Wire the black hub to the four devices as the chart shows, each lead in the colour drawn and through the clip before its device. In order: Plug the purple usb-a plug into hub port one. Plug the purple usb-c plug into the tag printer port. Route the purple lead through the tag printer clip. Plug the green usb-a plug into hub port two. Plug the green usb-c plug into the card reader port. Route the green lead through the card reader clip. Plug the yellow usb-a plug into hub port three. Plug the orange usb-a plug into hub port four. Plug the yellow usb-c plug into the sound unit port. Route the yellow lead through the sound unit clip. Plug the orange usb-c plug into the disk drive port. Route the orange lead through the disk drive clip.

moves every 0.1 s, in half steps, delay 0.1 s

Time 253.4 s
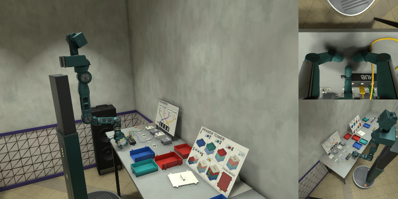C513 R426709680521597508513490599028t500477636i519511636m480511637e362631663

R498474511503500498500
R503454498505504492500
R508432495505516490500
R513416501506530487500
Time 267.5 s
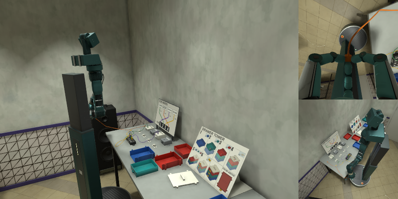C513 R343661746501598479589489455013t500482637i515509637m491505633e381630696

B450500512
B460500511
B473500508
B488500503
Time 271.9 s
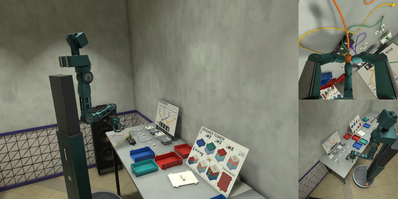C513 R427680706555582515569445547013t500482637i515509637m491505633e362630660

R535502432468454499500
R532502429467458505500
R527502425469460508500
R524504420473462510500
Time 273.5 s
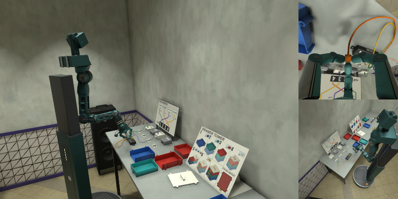C513 R444683671528590534462477590013t500482637i515509637m491505633e356630665

R510524577508458495500
R508518549507472496500
R504510528505484497500
R502504513
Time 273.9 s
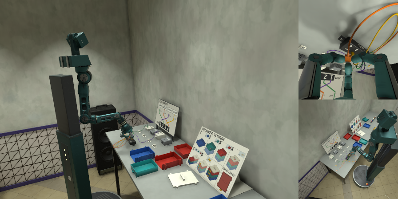C513 R446688686520587545439475575013t500482637i515509637m491505633e358630663

R501502504500498500500
hold
hold
hold
R496518498494498502500
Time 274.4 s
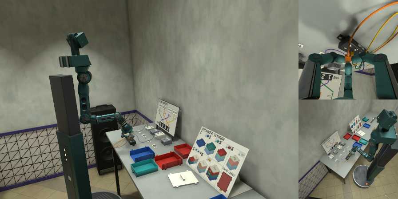C513 R446688687520587546437475574013t500482637i515509637m491505633e358630663

R494538494491498504500
R495546496491498504500
R499542498i494495495
R500532500i494495495
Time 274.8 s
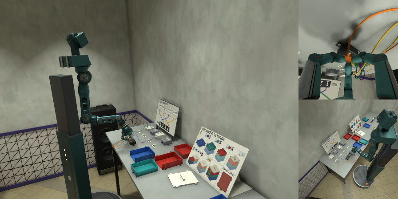C513 R445696686517589541437478574013t500482637i515509637m491505633e359630663

R500520500502500499500i494495495
R499510498i494495495
Ri494495495
Ri494495495
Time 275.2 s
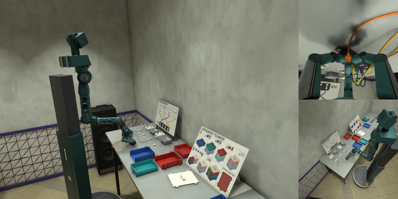C513 R445700686518589542436478574013t500482637i515509637m491505633e360630664

Ri494495495
R500500500503500501500t500504498i494495496m500500501
R500504500508500497500t500503498i495496496m499501501
R499508498513500494500t500503499i496496497m498501502
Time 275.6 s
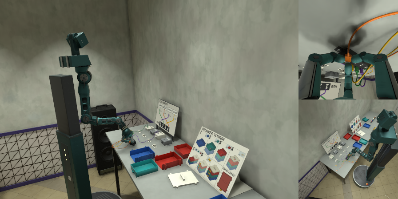C513 R445700686518588543436477574013t500482637i515509637m491505633e360630664

R499508498519500492500t500502499i497497497m498501501
R498510497521500491500i497497498m498501501
R499510498516500495500i498498499
R499510498509500496500i498498499
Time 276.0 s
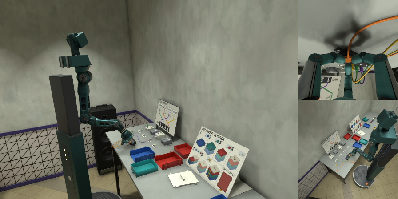C513 R445701686523581554435471570014t500483636i514508636m489506635e358630664

R500510500i499498499
R500510500
R498508501500500500500i499499500
Ri499499500
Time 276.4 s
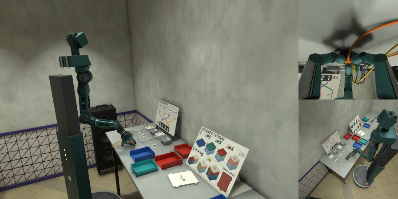C513 R445702686524579557435470569014t500483636i514508635m488507635e358630665

R499506498
hold
hold
R498502501i498498500m501499499
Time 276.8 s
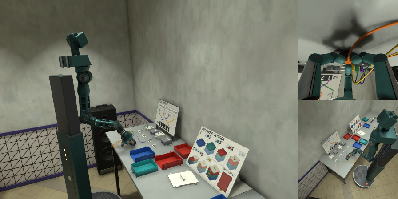C513 R445702686524578557435470569015t500483636i514508635m488507635e357630665

R498500501t500504498i494496497m505497497
R500498500t500508496i490494494m508495495
R500494500499500503500t500509495i488493492m509495494
R498486501492500505500i489493492
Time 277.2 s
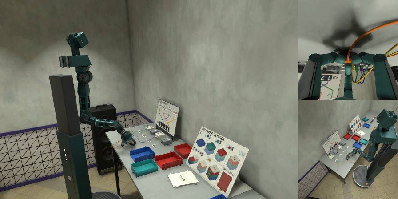C513 R445702686524579557435469569012t500484636i513508635m490505634e357630665

R498480501484502508500t500506497i493495496m504498497
R492486503483516511500
R488496503484532513500t500506496
R485502503485540514500i493495495
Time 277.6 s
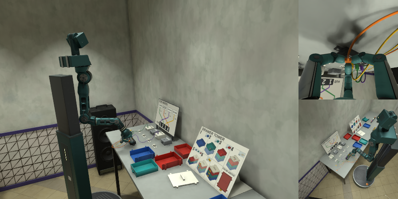C513 R444699686522586547443473577012t500484636i513508636m491505635e357630664

R487502502487542513500t500507495i492494494m505497495
R487502502486542511500t500508495i490494493m506496494
R485502503487542513500t500509494i489493492m507495493
R486502504487542513500i490493493
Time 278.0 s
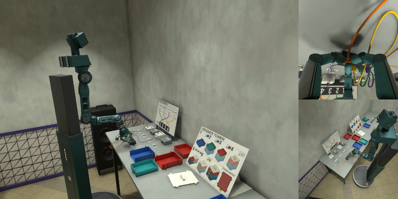C513 R441700686526592529472478594011t500484636i513508635m491505634e360630662

R486504504487542513500t500510494i488493492m508495493
R486504504487540516500
R487504502488538515500
R494514502492524510500
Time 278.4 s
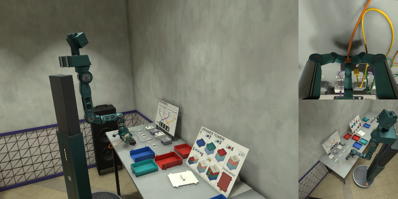C513 R437701686523597512504486599011t500484636i513508635m491505634e367631665

R502524503495508508500t500508496i490494494m507496495
R506520501t500507496i491495495m505497496
R506510501
R501504502
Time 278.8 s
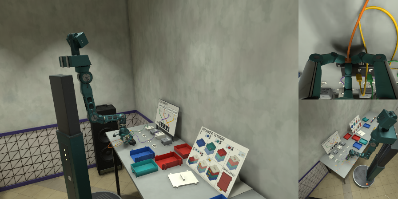C513 R438704686519598508512490599011t500484636i513508636m491505635e372631668

Rt500508496m506497496
Rt500509495i489494493m507496495
Rt500510494i488493492m508495494
hold
